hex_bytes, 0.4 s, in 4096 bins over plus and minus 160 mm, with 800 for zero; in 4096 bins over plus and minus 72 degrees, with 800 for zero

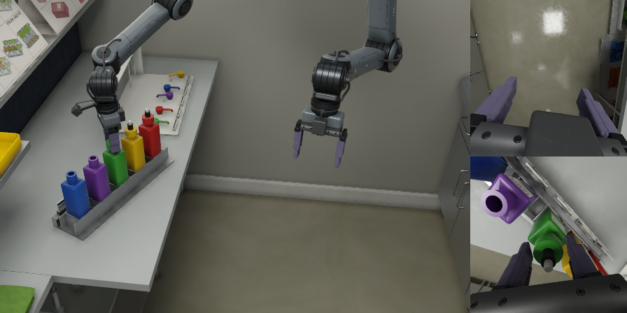R -367 985 1387, 0 100 0, -43 0 90, 52. L 213 823 1108, -6 99 -16, -94 0 35, 94. Base. Camera 1183, 1 60 80, 100 -1 0

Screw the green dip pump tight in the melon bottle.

800800800800800800FDD800800800800800800000800800800
